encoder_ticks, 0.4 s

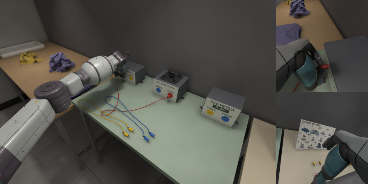R joints 154 57 -81 100 74 -111 68, 711 -366 1271, 0 0 -100, 82 -57 0, 119, tips 21 -14 152, 30 130 154, 6 130 155. L joints 123 42 -85 40 56 -74 107, 1014 643 903, 42 -12 -90, 8 -98 17, 0, tips 22 -44 132, 27 -70 136, 9 -56 79. Torso joints 310. Base. Camera 341 -85 1485, 61 51 -60, 63 -77 -1
3798,2695,1132,3190,2896,789,2825,119,21,-14,152,30,130,154,6,130,155,3444,2522,1080,2503,2684,1209,3266,0,22,-44,132,27,-70,136,9,-56,79,310,0,0,2048

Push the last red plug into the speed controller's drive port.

3796,2693,1131,3186,2894,791,2824,119,21,-14,152,30,130,154,6,130,155,3444,2496,1081,2458,2686,1221,3247,0,28,-64,121,31,-49,122,9,-56,78,310,0,0,2048
